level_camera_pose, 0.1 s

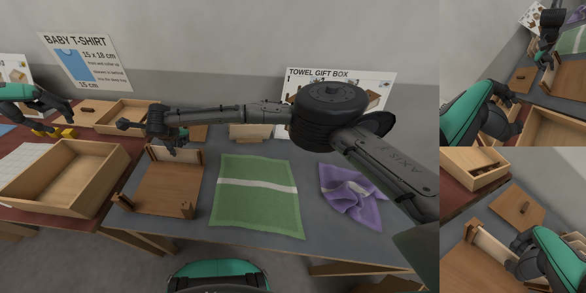R -164 417 355, -5 99 -11, 1 12 99, 7, tips 16 37 124, 21 60 123, 4 58 121, -10 40 66, -21 39 59. L -435 253 313, 16 98 13, -71 21 -67, 32, tips 15 -23 124, 24 -71 126, 6 -70 125, -10 -40 66, -21 -39 59. Base. Head -3 40. Camera 489, 0 74 67, 100 -1 0
R459604339495599489501512599007t500500500i500500500m500500500r500500500l500500500 L391563328516598513429521433032t500500500i500500500m500500500r500500500l500500500 B500500500 E500500

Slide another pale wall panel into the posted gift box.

R459601339495599489501512599016t499495500i501503501m502504503l501500501 L391563328516598513429521433033i500500499m500501500r500499500l501500501
